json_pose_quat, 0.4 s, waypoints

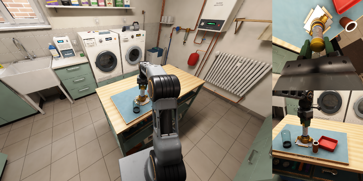R 563 -97 181, 0 0 -100, -42 -91 0, 39. Camera 20 140 656, 72 -24 -66, -31 -95 0
{"arm": {"position": [0.563, -0.097, 0.181], "rotation": [0.001, -0.977, 0.215, -0.001], "gripper": 0.039}}

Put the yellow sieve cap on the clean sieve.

{"arm": {"position": [0.563, -0.097, 0.176], "gripper": 0.052}}
